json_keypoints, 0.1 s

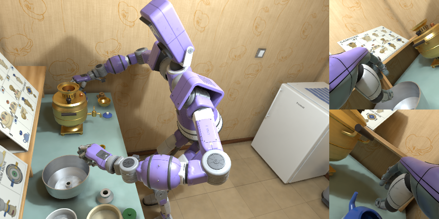R 554 -432 111, 49 16 -85, 81 26 52, 29, tips 15 25 124, 23 69 125, 7 69 125, -10 40 66. L 509 233 202, 46 -45 -77, -54 54 -64, 34, tips 15 -23 124, 24 -71 125, 6 -71 125, -10 -40 66. Base. Camera 527 893 909, -35 -75 -56, -93 32 16
{"right": {"points": [495.2, -451.1, 213.9, 534.5, -437.9, 98.7, 574.3, -425.1, 124.1], "thumb": [15.3, 24.8, 124.0], "index": [23.4, 68.7, 125.5], "middle": [6.5, 68.7, 125.3], "ring": [-9.8, 40.2, 65.7]}, "left": {"points": [454.4, 286.9, 293.6, 494.6, 247.2, 184.4, 523.7, 218.1, 218.9], "thumb": [15.1, -22.6, 124.1], "index": [24.1, -71.1, 125.3], "middle": [6.1, -71.3, 124.9], "ring": [-10.0, -40.3, 66.0]}, "base": [0.0, 0.0, 0.000]}

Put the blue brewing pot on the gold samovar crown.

{"right": {"points": [490.4, -456.5, 200.7, 530.8, -444.8, 85.7, 570.5, -432.9, 111.1], "thumb": [15.4, 24.7, 124.0], "index": [23.4, 68.9, 125.5], "middle": [6.6, 68.9, 125.3], "ring": [-9.8, 40.2, 65.8]}, "left": {"points": [454.5, 286.9, 293.6, 494.8, 247.2, 184.4, 523.8, 218.2, 218.8], "thumb": [14.9, -22.6, 124.0], "index": [24.1, -71.0, 125.3], "middle": [6.6, -72.2, 124.6], "ring": [-10.0, -40.3, 66.1]}, "base": [-0.1, -0.1, 0.000]}
